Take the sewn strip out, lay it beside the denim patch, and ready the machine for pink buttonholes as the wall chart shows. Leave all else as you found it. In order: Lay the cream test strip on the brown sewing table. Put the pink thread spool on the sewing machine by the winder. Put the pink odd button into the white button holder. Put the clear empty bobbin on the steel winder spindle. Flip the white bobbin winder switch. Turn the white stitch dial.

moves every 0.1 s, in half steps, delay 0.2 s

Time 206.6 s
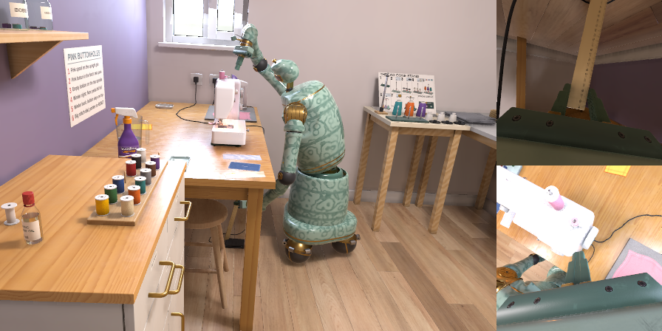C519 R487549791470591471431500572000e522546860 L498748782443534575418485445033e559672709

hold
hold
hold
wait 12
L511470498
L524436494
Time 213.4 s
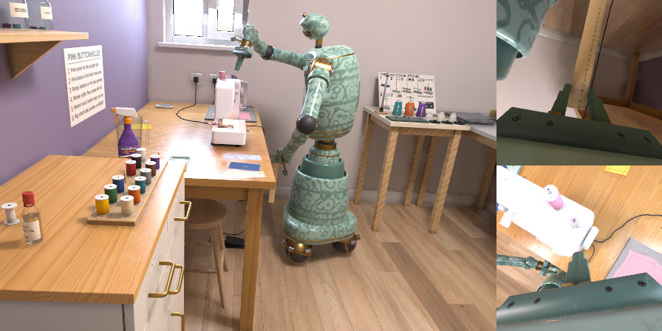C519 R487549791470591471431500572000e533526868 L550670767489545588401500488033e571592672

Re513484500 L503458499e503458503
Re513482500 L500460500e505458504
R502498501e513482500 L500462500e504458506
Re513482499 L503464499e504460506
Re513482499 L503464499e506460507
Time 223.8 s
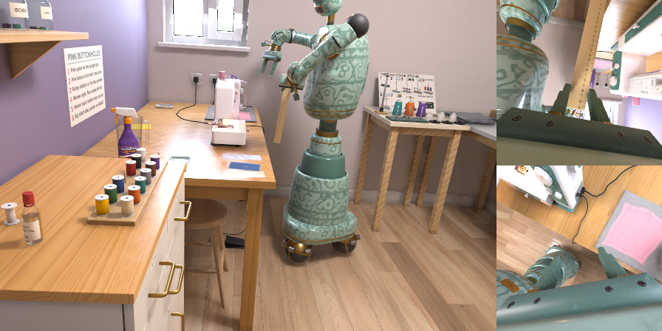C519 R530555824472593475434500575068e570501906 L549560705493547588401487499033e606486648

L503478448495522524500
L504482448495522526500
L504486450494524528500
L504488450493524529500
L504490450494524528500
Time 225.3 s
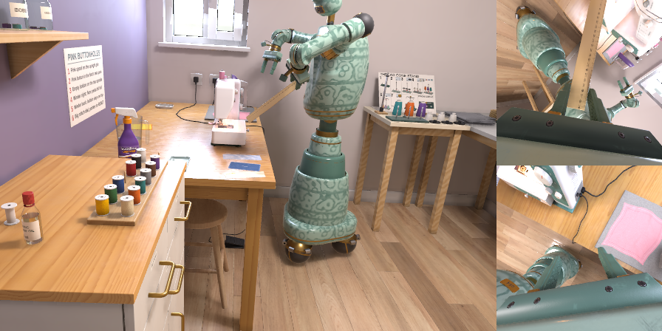C519 R530554824472593475434500575068e570501906 L552549664506563578455432558033e610487648

L501490458494524528500
L500490461493524529500
L497492467493524529500
L494492476493524529500
L489490483493524529500
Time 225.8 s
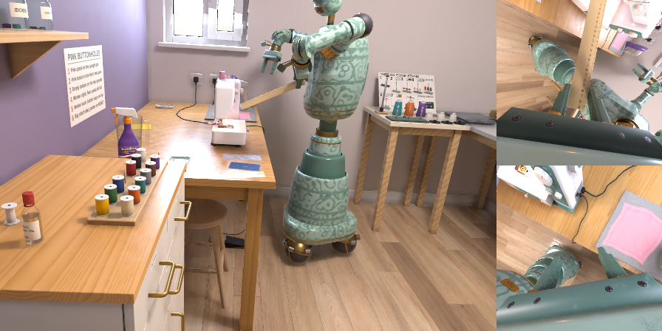C519 R530554824472593475434500575068e570501906 L552547653505569572488429569033e609487648

L486490493493524529500
L482490502493524529500
L476490519493524529500
L470490534493524529500
L464490555493524529500
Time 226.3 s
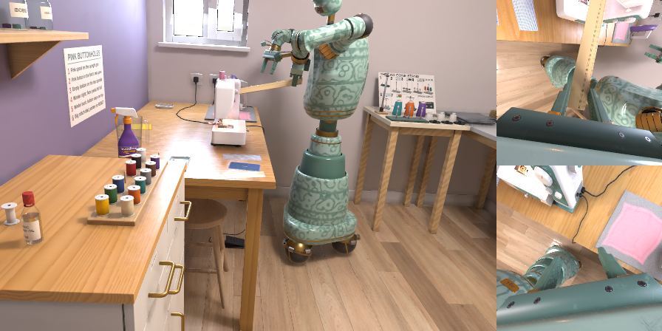C519 R530554824472593475434500575068e570501906 L548545652501575567523435572033e609488648

L458490572494524528500e506518496
L452490582496524528500e498524493
L451488584495524530500e492524493
L451490586495524530500
L450490588495524530500
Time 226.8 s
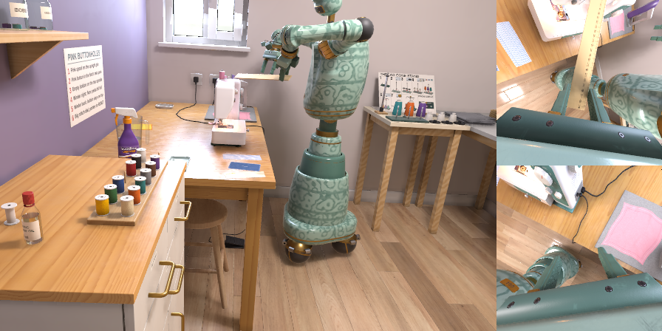C519 R530554824472593475434500575068e570500906 L536542670496578562554449567033e609492647

L450490588495524530500
L450490588494524532500
L452490589495524530500
L450488588495524530500
L450488588495524530500
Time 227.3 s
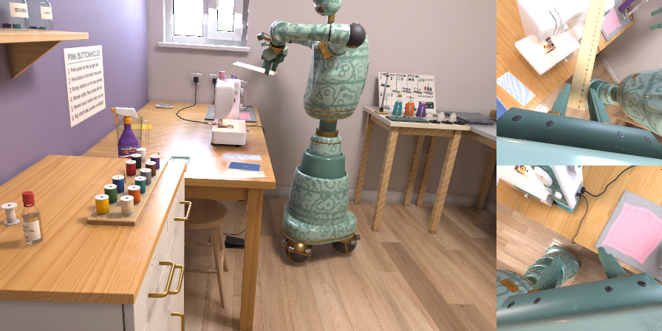C519 R530554824472593475434500575068e570500906 L523540693488580559579471555033e600498645

L449490590495524530500
L449490590495524530500
L454490583494522528500
L471492553497512518500
hold
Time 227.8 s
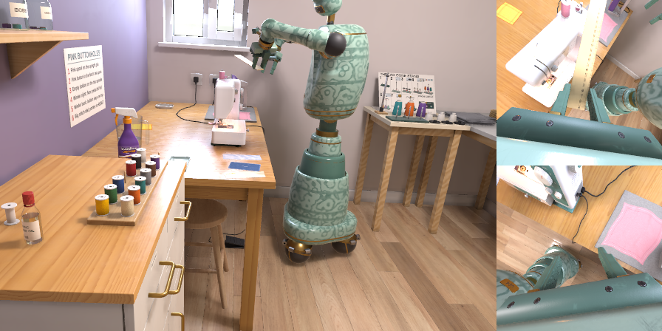C519 R530554824472593475434500575068e570500906 L510538715480579558593497536033e581508647

hold
L501500498500500500500
hold
hold
hold
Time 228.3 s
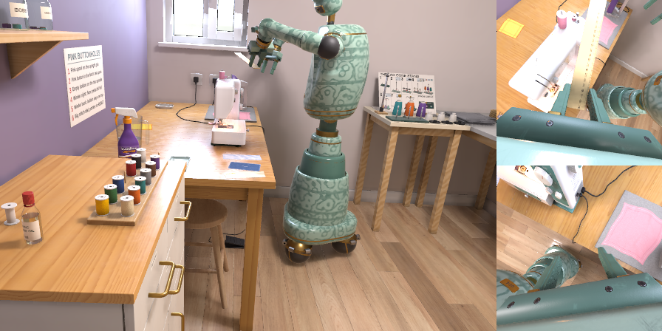C519 R530554824472593475434500575068e570500906 L508537718479579558594500535033e578509647

B500501500
B500504500
B499507499
B498510499
B498513499
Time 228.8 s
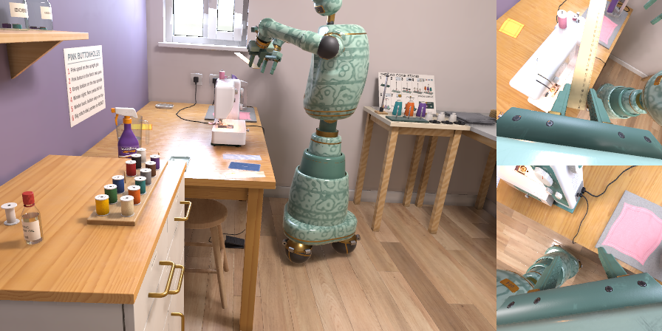C519 R530554823472593475434500575068e570500905 L508537717479579558594500535033e578509646

B498516498
B498519497
B498522497
B497525497
B497527497
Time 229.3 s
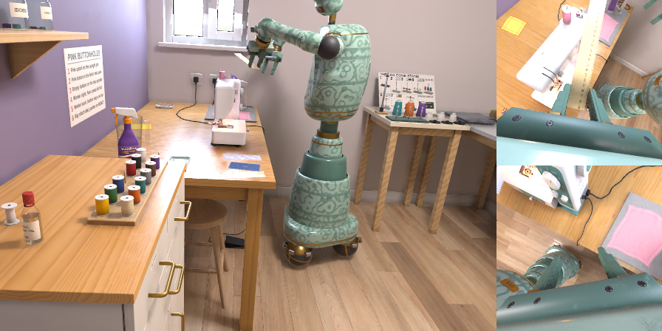C519 R531554815471593475435500576068e571500896 L507537709479579558594500534033e577509637

B496530497
B496532497
B496535496
B496537496
B495539496
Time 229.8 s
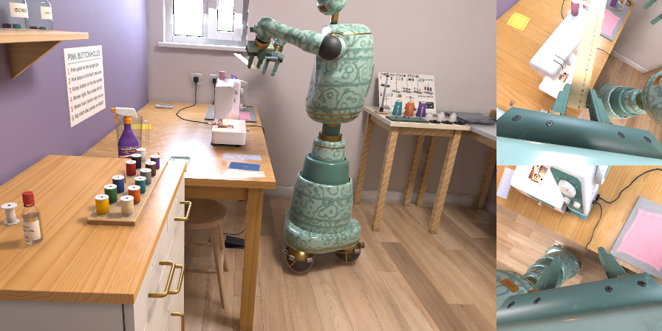C519 R531554800471593476435500576068e572500881 L506537694480579558594500533033e575509621

B495542495
B495544495
B495546495
B494548495
B494549494
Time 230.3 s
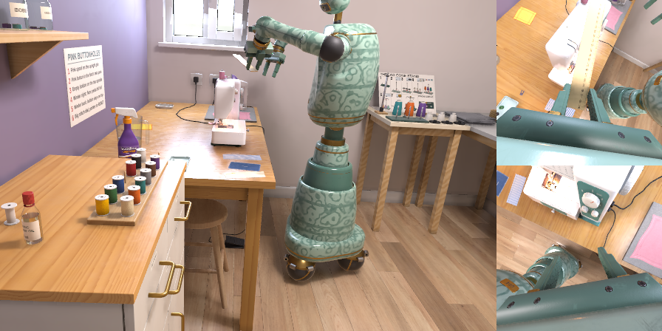C519 R531554779471593476437500577068e573500859 L504537673481579558595500531033e572509600

B494550494
B494552494
B494553494
B494554494
B493556494
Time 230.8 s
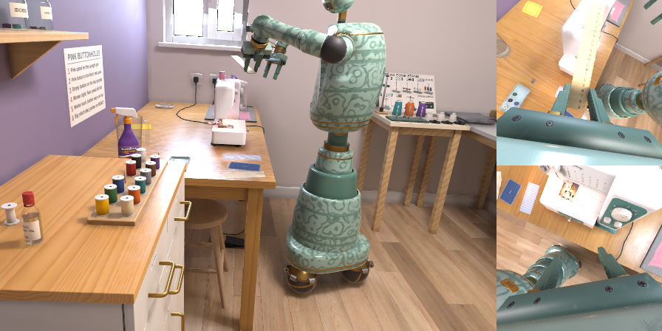C519 R530554754470593477438500579068e575500833 L502537649482579559596500529033e568509574

B493556494
B493557493
B494556493
B494557494
B493557494
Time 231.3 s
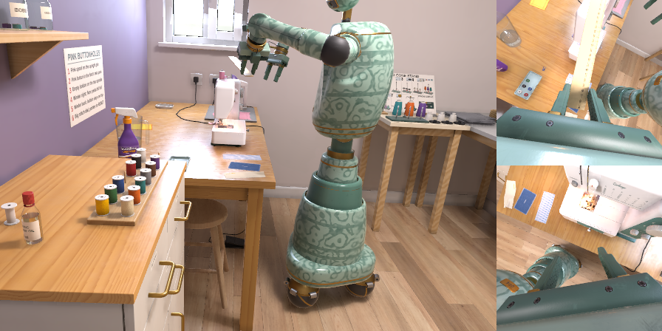C519 R529554726470593478440500580068e575500805 L498537622484579559596500527033e562509546

B493557493
B493557493
B494557494
B494556494
B494555494
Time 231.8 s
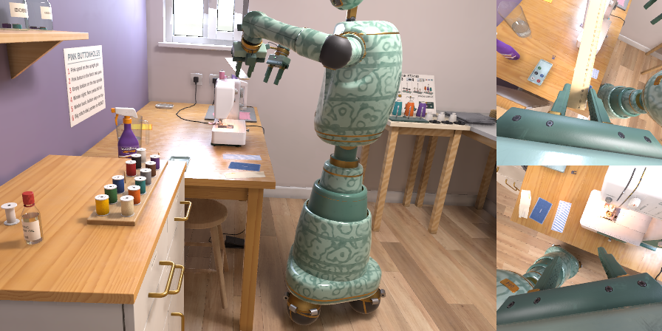C519 R527554698469593478442500582068e575500776 L494537595485579560597500525033e556509517

B493554494
B493553494
B494552494
B494551494
B494549495
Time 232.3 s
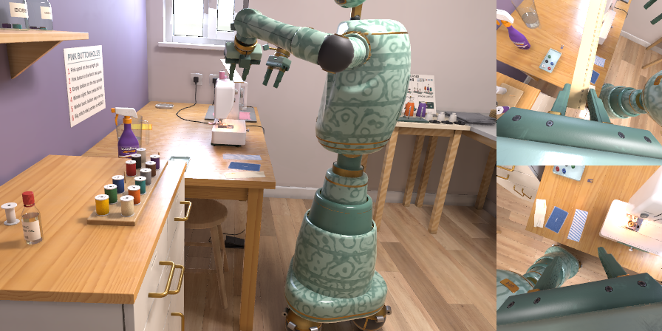C519 R525554672469593479444500583068e575500748 L489537569486579560597500522033e550509490

B494548495
B495546495
B495544495
B495542495
B495540495
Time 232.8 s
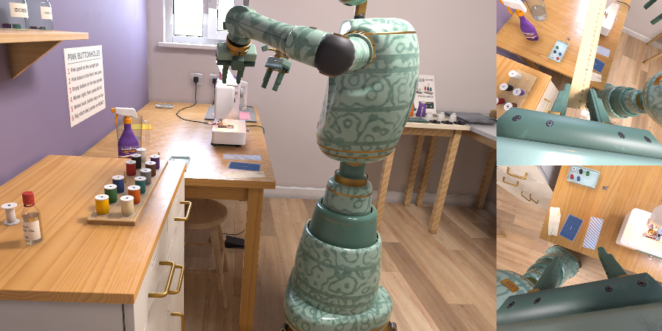C519 R522554649468593480446500584068e574500724 L485537547487579560598500521033e544509467

B496537496
B496535496
B496533496
B496530497
B497528497
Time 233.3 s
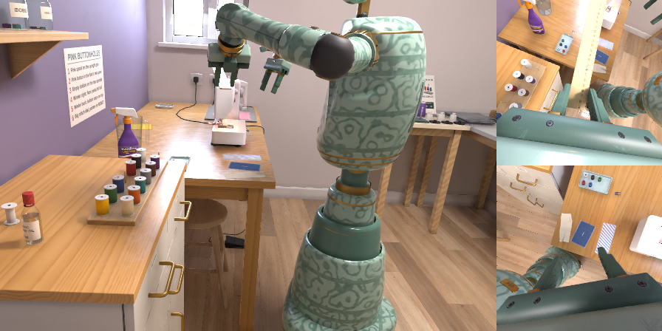C519 R520554631468593480447500585068e572500705 L481537529488579560598500519033e539509448

B497525497
B497522497
B498519498
B498517498
B498514499
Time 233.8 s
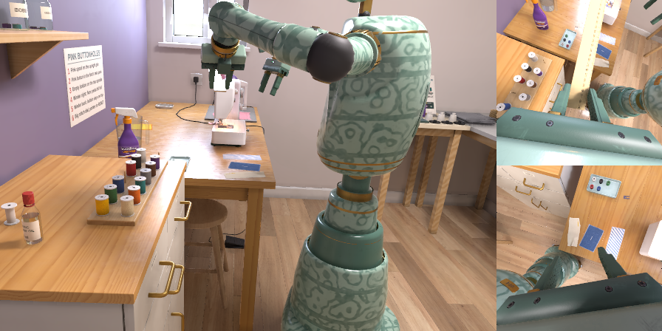C519 R518554619468593481448500585068e572500693 L478537518489579561598500518033e535509436

B499510499
B499507499
B500505499
hold
B503505500
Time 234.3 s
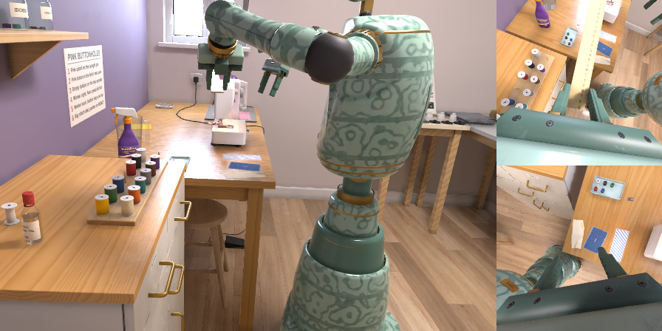C519 R518554615468593481448500586068e571500688 L477537514489579561598500518033e534509432

B507512500
B511521499
B515528498
B520535498
B524541498
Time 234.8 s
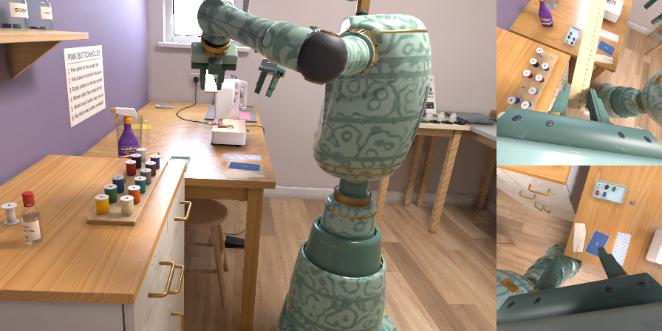C519 R511554608468593481448500586068e565500682 L470537508489579561598500517033e527509425

B526545498
B528549497
B530553497
B530554497
B530554497
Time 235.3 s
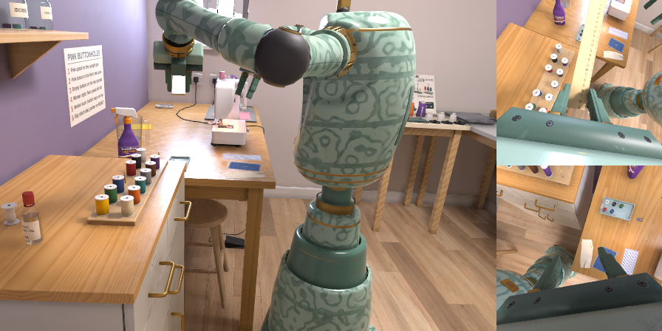C519 R491554590467593481449500586068e545500663 L449537490490579561599500516033e505509407

B530553497
B528550498
B526547498
B523541498
B520535498
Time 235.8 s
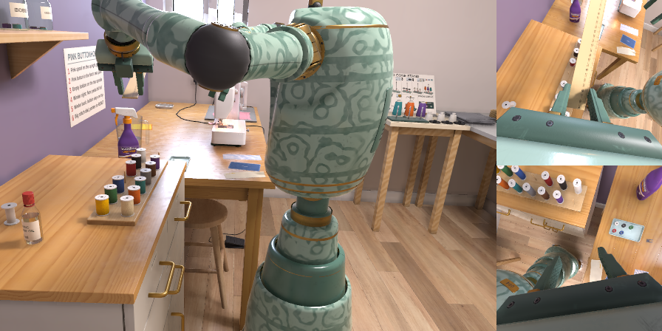C519 R469554570468593481450500587068e524500643 L426537470491579561599500515033e481509387

L504498503 B517528499
B512521499
B507514499
hold
hold
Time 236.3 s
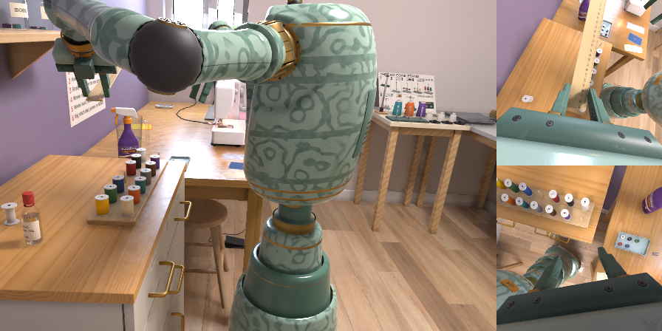C519 R457554560468593482450500587068e513500632 L414537460491579561599500515033e469509377

hold
hold
hold
hold
hold
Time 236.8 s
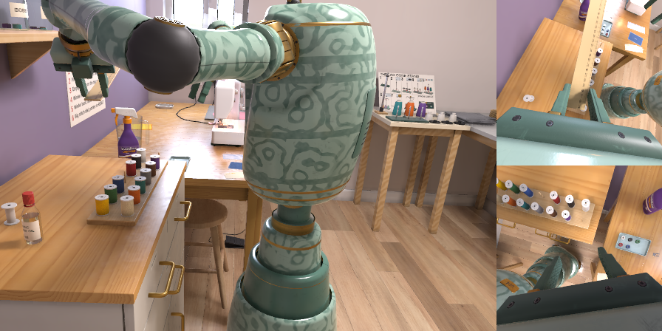C519 R457554560467593482450500587068e513500632 L414537460491579561599500515033e469509377

hold
hold
L499506504
L496534526496500499500
L492566549494502499500
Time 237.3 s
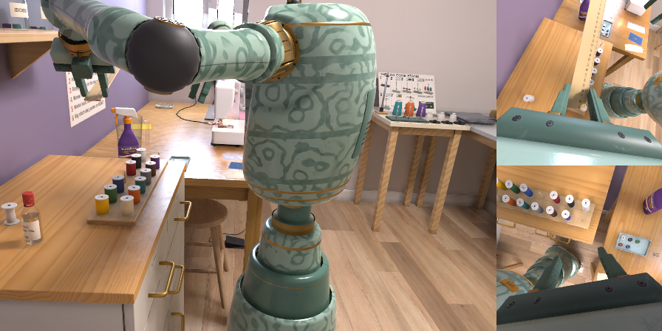C519 R457554560467593482450500587068e513500632 L414538461491579561599500515033e468509377

L488586565492502499500
L488588565492502501500
L488584563492500501500
L487582559492500501500
L479580553492502501500
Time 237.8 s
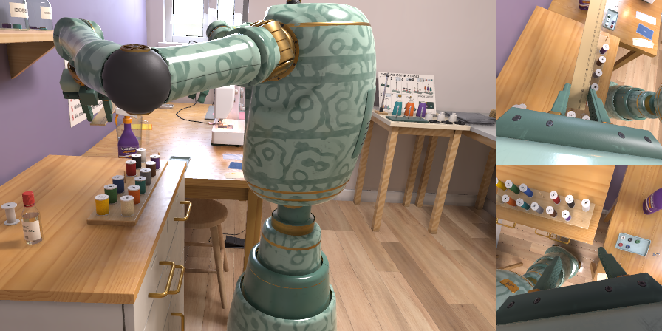C519 R457554560467593482450500587068e513500632 L411558476493583555599500513033e456521386

L471576546492502501500
L461568532492500501500
L452562521494500501500
L439552505494500499500
L425544490494500499500
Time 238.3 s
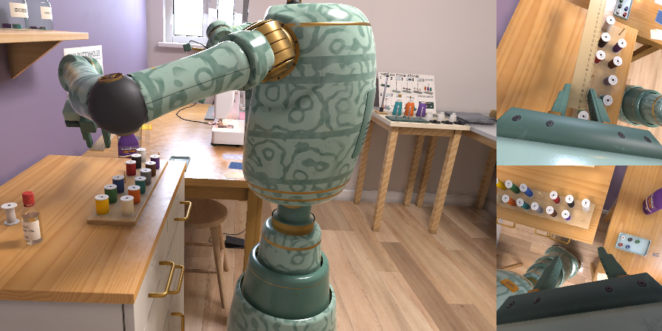C519 R457554560467593482451500587068e513500632 L402577486494587549599500512033e446531399

L412536478496500501500
L406532469498500502500
L412538468498500502500
L421550474498500502500
L438570484
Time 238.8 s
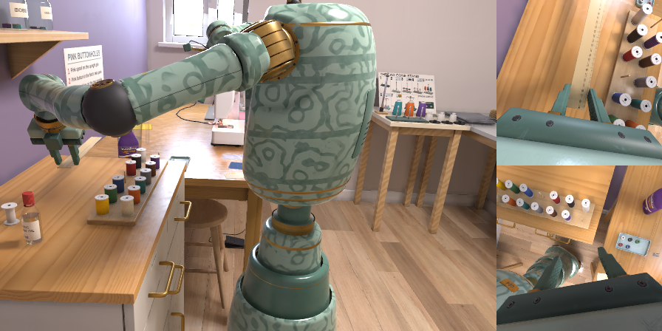C519 R457554560467593482451500587068e513500632 L381588481496588547599499511033e439534410

L455582491
L474576496
L490556498
L496536497
L500524498
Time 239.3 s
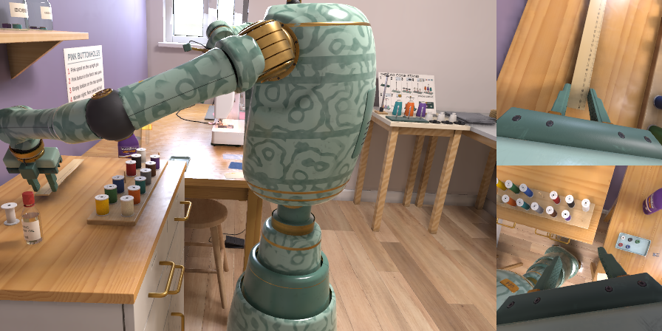C519 R457554560467593482450500587068e513500632 L371607478495589546599500511033e436541423

L500514498
L500506498498500500500
hold
hold
L500506498498500500513
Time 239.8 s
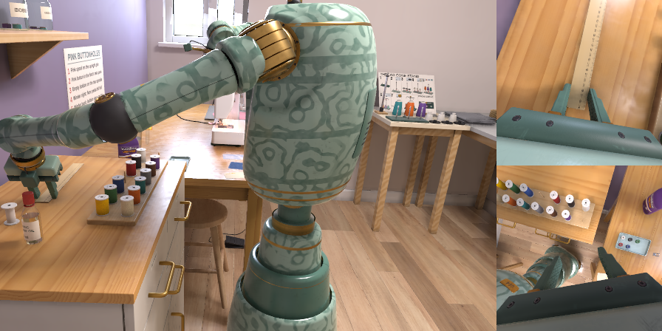C519 R458554560467593482450500587068e513500632 L370609478495589546599500511033e437542424

hold
hold
hold
L502492500
L502468500
L506438499
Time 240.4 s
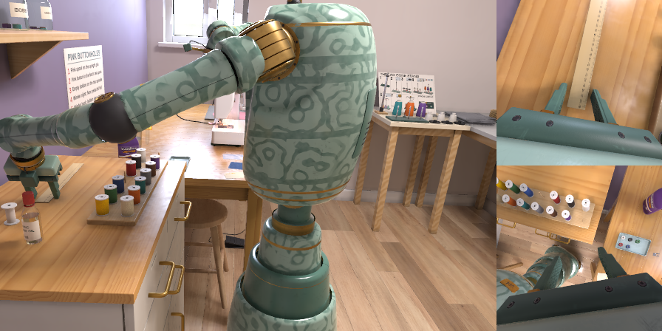C519 R457554560467593482450500587068e513500632 L370609478495589545599500511046e437541424

L518420499
L534418501500500500503
L549426508
L564440516500500498503
L579456525
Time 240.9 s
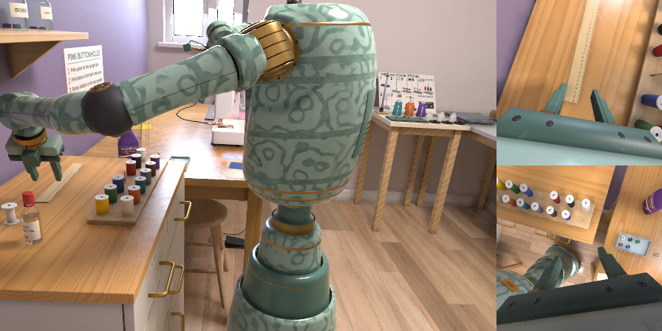C519 R457554560467593481450500587068e513500632 L375593479494589545599501511049e438534413

L588466530500500498504
L592470533
L594472533500502498504
L594474531
L575478524
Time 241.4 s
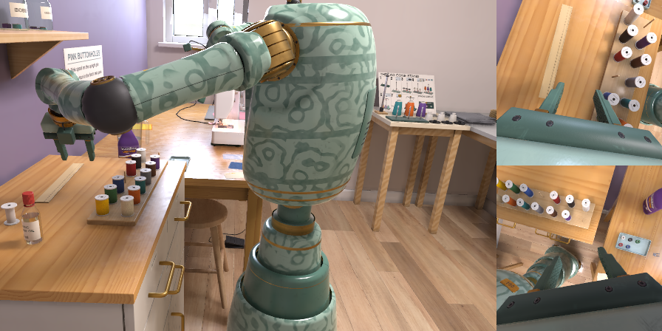C519 R457554560467593481450500587068e513500632 L396582486494589545599501512060e443531403

L539488512
hold
L502500502502500500500
hold
L502498500500500500500
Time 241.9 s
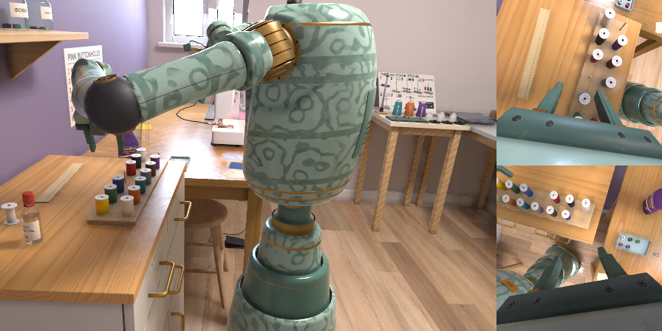C519 R457554560467593482450500587068e513500632 L408579490495589545599500511060e444531402

hold
L500500500
hold
hold
hold
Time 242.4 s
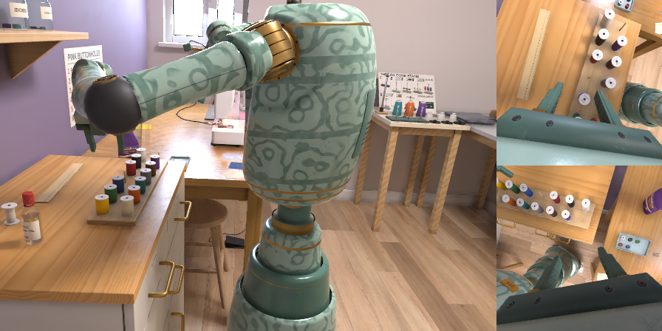C519 R457554560467593482450500587068e513500632 L408579490495589545599500511060e444531402

hold
hold
hold
hold
hold
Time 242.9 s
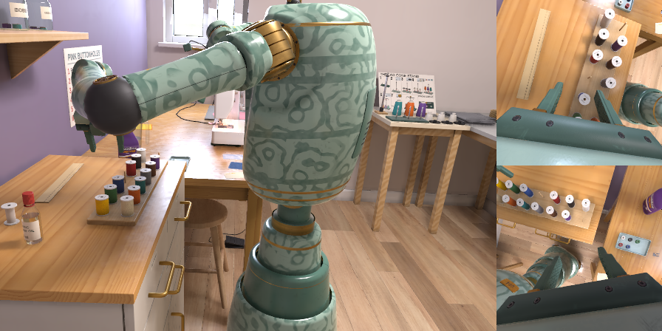C519 R457554560467593482450500587068e513500632 L408579490495589545599500511060e444531402

hold
